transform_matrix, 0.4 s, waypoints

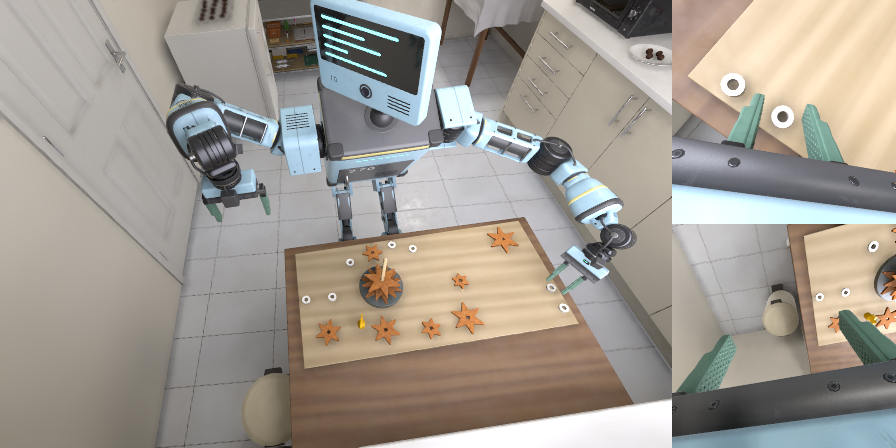R 392 -407 1152, 0 0 -100, 0 100 0, 110. L 580 485 813, 25 -56 -79, -91 -41 1, 42. Base. Camera 899 -219 1769, -57 4 -82, 14 99 -5
right matrix: -1.000 0.000 0.001 0.392 0.000 1.000 0.000 -0.407 -0.001 0.000 -1.000 1.152; gripper: 0.110
left matrix: 0.328 -0.912 0.245 0.580 -0.719 -0.410 -0.561 0.485 0.613 0.008 -0.790 0.813; gripper: 0.042
base: 0.000 0.000 0.000

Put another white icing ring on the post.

left matrix: 0.328 -0.913 0.244 0.577 -0.720 -0.409 -0.560 0.484 0.611 0.008 -0.791 0.786
